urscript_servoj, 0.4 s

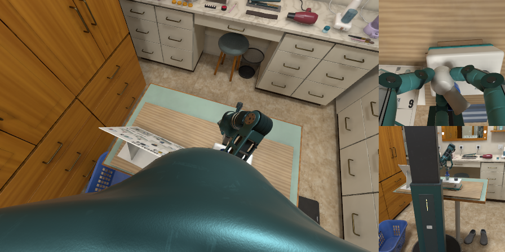R joints 30 9 116 41 -107 123, 412 -109 211, 1 0 -100, -70 -71 -1, 26, tips 0 -20 151, 19 11 151, -19 11 151. Torso joints 813. Base. Head 9 63. Camera 93 9 894, 45 7 -89, 15 -99 0
servoj([0.5174, 0.1555, 2.0170, 0.7138, -1.8670, 2.1530])
rq_move(210)
set_thumb([0.000, -0.020, 0.151])
set_index([0.019, 0.011, 0.151])
set_middle([-0.019, 0.011, 0.151])
set_torso([0.813])
set_base([0.000, 0.000, 0.0000])
set_head([0.1499, 1.0980])

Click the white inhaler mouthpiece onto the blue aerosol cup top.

servoj([0.5302, -0.0421, 2.3593, 0.4257, -1.7284, 2.6518])
rq_move(235)
set_thumb([0.000, 0.002, 0.139])
set_index([-0.010, -0.006, 0.132])
set_middle([0.010, -0.006, 0.132])
set_base([0.000, 0.000, 0.0003])
